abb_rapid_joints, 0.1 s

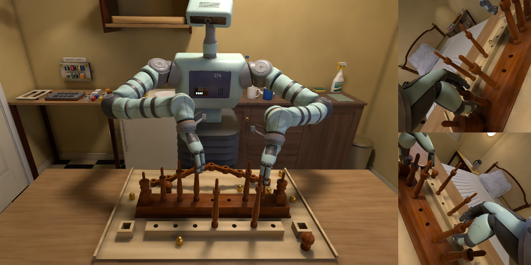R joints 70 44 -55 106 74 -90 80, 535 -59 185, 2 2 -100, 94 34 2, 31, tips 13 17 105, 20 61 106, 5 60 105. L joints 55 55 -48 109 71 -81 65, 535 164 142, 1 1 -100, -94 34 -1, 30, tips 12 -18 105, 20 -60 105, 5 -61 106. Torso joints 248. Base. Camera 1186 -63 611, -91 1 -42, 1 100 1
T_ROB_R: MoveAbsJ [69.9,43.7,-55.5,106.4,73.7,-90.3,80.3], vmax, fine, tool0;
T_ROB_R: g_MoveTo 30.5;
T_ROB_R: Set_thumb [12.8,17.4,104.8];
T_ROB_R: Set_index [19.9,60.6,105.9];
T_ROB_R: Set_middle [5.3,60.5,105.5];
T_ROB_L: MoveAbsJ [55.4,55.2,-47.9,109.2,70.9,-80.5,64.5], vmax, fine, tool0;
T_ROB_L: g_MoveTo 29.7;
T_ROB_L: Set_thumb [12.3,-18.1,104.8];
T_ROB_L: Set_index [20.4,-60.2,105.3];
T_ROB_L: Set_middle [4.9,-60.5,105.5];
Set_torso [248.5];
Set_base [0.0,0.0,0.0];

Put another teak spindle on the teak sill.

T_ROB_R: MoveAbsJ [71.0,43.9,-55.2,106.5,75.2,-91.1,80.6], vmax, fine, tool0;
T_ROB_R: g_MoveTo 33.0;
T_ROB_R: Set_thumb [12.8,15.9,104.8];
T_ROB_R: Set_index [19.9,62.6,105.9];
T_ROB_R: Set_middle [5.4,62.5,105.5];
T_ROB_L: MoveAbsJ [56.5,55.7,-47.6,109.7,72.5,-81.6,65.1], vmax, fine, tool0;
T_ROB_L: g_MoveTo 32.8;
T_ROB_L: Set_thumb [12.3,-16.1,104.8];
T_ROB_L: Set_index [20.4,-62.7,105.3];
T_ROB_L: Set_middle [4.9,-62.5,105.5];
Set_base [-0.1,0.1,0.0];
